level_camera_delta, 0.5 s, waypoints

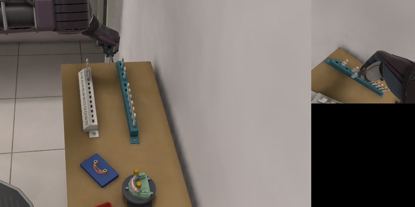R -49 778 991, 11 99 2, 99 -11 10, 0, tips 12 33 104, 14 45 105, 5 37 54, -8 33 49, -18 33 44. Base. Camera 908, 8 70 71, 99 -12 0

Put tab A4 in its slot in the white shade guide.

R442541466499504500500t501509497i502492497m500501499r500501499l500501499 B500500500
